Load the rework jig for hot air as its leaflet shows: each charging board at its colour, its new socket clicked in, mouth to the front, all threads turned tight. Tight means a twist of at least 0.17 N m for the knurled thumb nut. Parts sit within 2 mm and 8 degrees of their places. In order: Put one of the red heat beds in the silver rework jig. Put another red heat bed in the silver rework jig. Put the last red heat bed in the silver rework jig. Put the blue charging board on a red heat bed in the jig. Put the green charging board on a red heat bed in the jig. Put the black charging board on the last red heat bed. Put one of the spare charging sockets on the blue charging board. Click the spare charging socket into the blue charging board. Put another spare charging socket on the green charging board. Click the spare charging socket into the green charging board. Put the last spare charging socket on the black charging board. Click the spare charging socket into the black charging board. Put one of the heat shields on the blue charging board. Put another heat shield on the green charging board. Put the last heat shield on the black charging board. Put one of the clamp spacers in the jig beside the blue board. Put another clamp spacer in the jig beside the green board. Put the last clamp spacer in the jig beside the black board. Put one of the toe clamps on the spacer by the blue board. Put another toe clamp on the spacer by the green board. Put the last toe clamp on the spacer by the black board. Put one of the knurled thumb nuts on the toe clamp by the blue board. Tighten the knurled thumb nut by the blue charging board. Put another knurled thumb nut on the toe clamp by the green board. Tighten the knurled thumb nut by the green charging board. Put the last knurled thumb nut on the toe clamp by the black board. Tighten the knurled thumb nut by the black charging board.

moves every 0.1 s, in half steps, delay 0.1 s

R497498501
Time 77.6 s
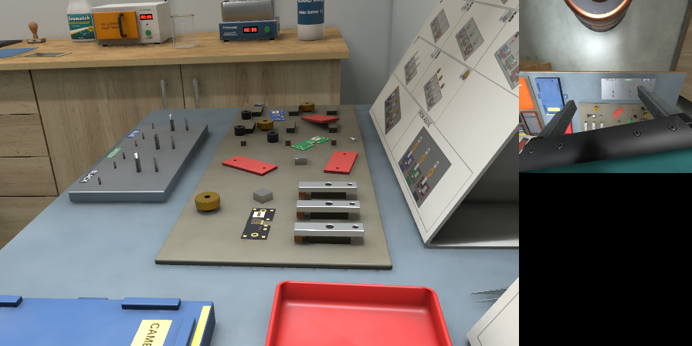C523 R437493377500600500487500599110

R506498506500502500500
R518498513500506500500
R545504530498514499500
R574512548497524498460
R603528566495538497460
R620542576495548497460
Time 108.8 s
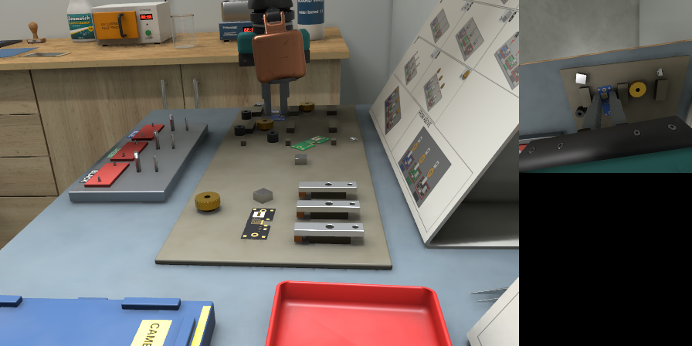C523 R506556445500600500600500500015

R498498499500500500497
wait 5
R498498499500500500497
R498498499500500500497
hold
R498498499500500500497
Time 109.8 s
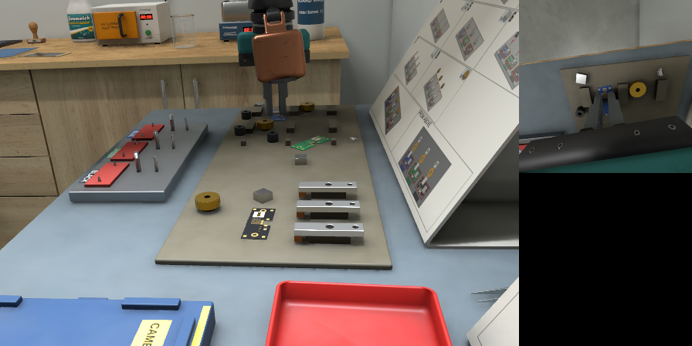C523 R506556445500600500600500500010

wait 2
R497488498501496498500
R495476497501490498500
R486452492500468500500
R478438486500444500500
R464438478500414500500
R451452472500392500500
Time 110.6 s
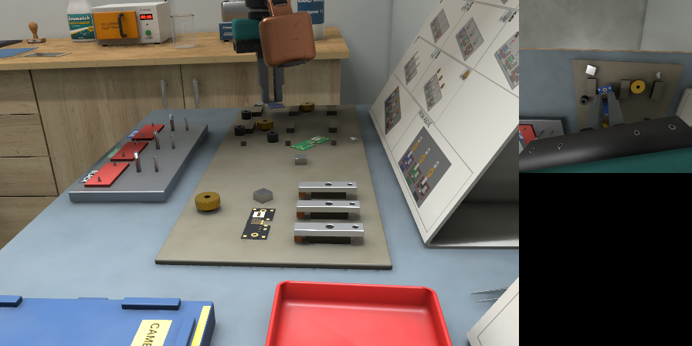C523 R504549444500600500598500521010

R437472466500378500500
R426486459500374500500
R418492454501374498500
R414494452501374498500
R414496452500374500500
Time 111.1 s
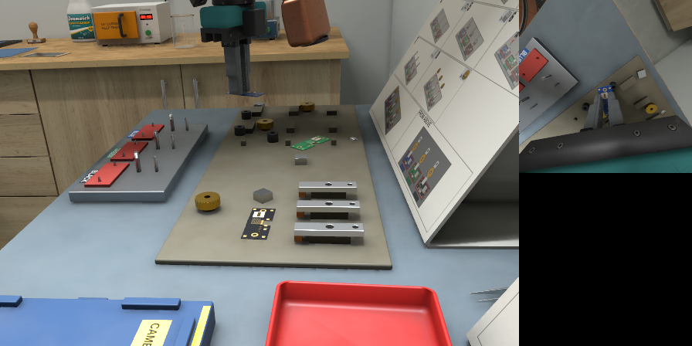C523 R490544436500600500546500589010

R413498454500374500500
R415498455500374500500
R415496455500374500500
R418496454500374500500
R421498456500374500500
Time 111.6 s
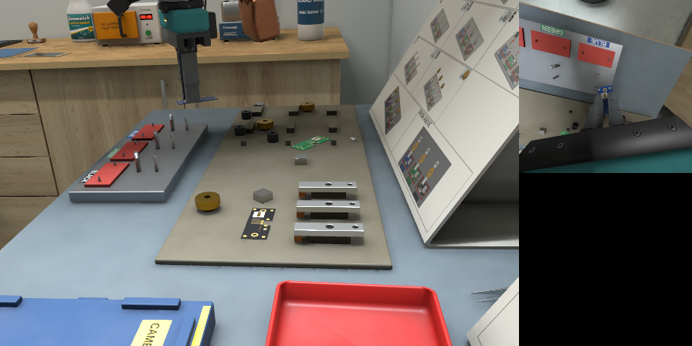C523 R472544427500600500456500590010

R430502462500374500500
R440508468500380500500
R456520476500398500500
R470528484500424500500
R482528491500454500500
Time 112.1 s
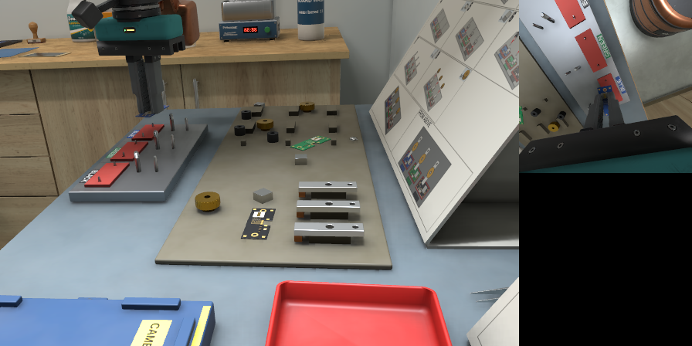C523 R459546419501600500403501525010

R490522496
R497512498
hold
R498500499500500500500
hold
